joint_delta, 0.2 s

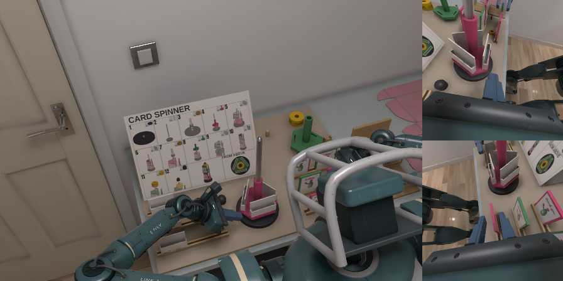R joints 96 73 -106 118 -54 51 -63, 382 -176 140, 0 71 -70, 100 0 1, 29. L joints 87 67 -105 120 -54 39 -63, 378 119 118, 1 -79 -61, -100 0 -1, 0. Torso joints 361. Base. Camera -299 335 1202, 67 -15 -73, -29 -96 -6

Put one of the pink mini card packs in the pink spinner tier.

R485493495498493484494500 L500500500500500500501500
